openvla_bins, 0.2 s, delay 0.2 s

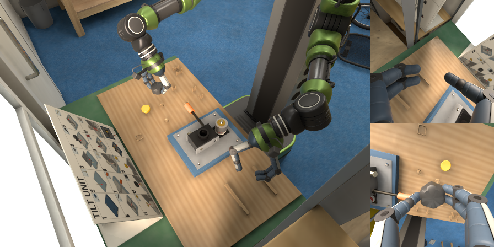R -103 -135 966, 3 55 83, -78 -51 37, 39, tips 0 -29 144, 12 27 146, -12 27 146. L 171 140 720, -34 87 35, -93 -36 -1, 40, tips 0 29 130, 12 -28 130, -12 -28 131. Base. Camera 886, -4 -55 -83

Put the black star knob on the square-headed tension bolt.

162 142 119 127 126 122 49 128 127 129 128 128 128 128 127 127 128 128 128 128 128 128 80 128 128 128 128 128 128 128 128 128 128 128 128
